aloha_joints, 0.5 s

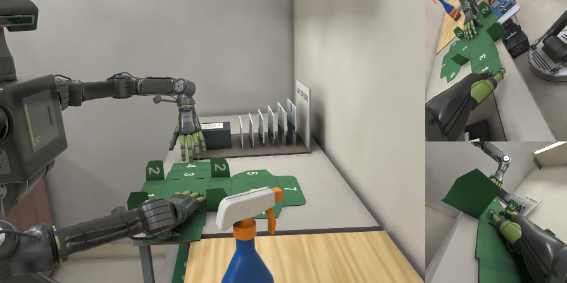R joints 39 48 -50 91 117 -50 -68, 471 -124 780, 9 45 -89, 21 86 46, 31, tips 66 91 85, 32 132 108, 5 141 114, -21 133 108, -47 112 95. L joints 78 65 -79 95 105 -75 -55, 450 306 846, -2 20 -98, -15 97 20, 21, tips 69 -87 87, 30 -119 116, 6 -128 123, -19 -120 117, -43 -101 102. Torso joints 330. Base. Camera 606 -1010 1272, -4 96 -29, 100 3 -7
[1.360, 1.127, -1.385, 1.654, 1.834, -1.302, -0.953, 0.22, 0.069, -0.087, 0.087, 0.030, -0.119, 0.116, 0.006, -0.128, 0.123, -0.019, -0.120, 0.117, -0.043, -0.101, 0.102, 0.679, 0.845, -0.875, 1.594, 2.033, -0.867, -1.187, 0.32, 0.066, 0.091, 0.085, 0.032, 0.132, 0.108, 0.005, 0.141, 0.114, -0.021, 0.133, 0.108, -0.047, 0.112, 0.095, 0.330, 0.000, 0.000, 0.000]

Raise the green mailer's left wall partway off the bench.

[1.361, 1.111, -1.385, 1.666, 1.822, -1.297, -0.923, 0.22, 0.069, -0.087, 0.087, 0.031, -0.119, 0.115, 0.006, -0.127, 0.122, -0.020, -0.120, 0.117, -0.043, -0.101, 0.101, 0.688, 0.846, -0.911, 1.596, 1.972, -0.848, -1.156, 0.34, 0.067, 0.083, 0.092, 0.033, 0.131, 0.109, 0.004, 0.130, 0.122, -0.020, 0.128, 0.113, -0.047, 0.112, 0.095, 0.330, 0.000, 0.000, 0.000]
